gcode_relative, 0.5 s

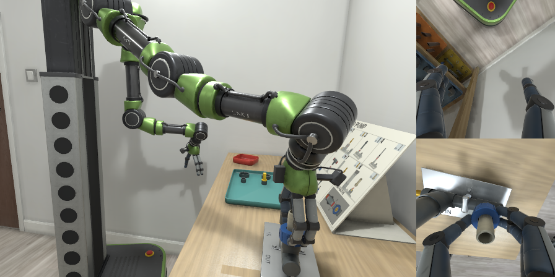R 528 -633 842, 0 0 -100, -7 -100 0, 38, tips 0 -30 144, 12 26 146, -12 26 146. L 379 251 688, 0 0 -100, -50 87 0, 126, tips 0 75 145, 12 -74 147, -12 -74 147. Camera 307 -1045 1103, 12 98 -18, 99 -11 3

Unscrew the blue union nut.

T1 G91 G1 X-0.3 Y0.8 Z-0.4 A-0.2 B-0.2 C-46.2 S45.2
T1 M100 (thumb) 0.0 -19.7 4.3
T1 M100 (index) 0.0 16.6 3.3
T1 M100 (middle) 0.0 17.0 3.3
T2 G91 G1 X-0.1 Y0.5 Z0.0
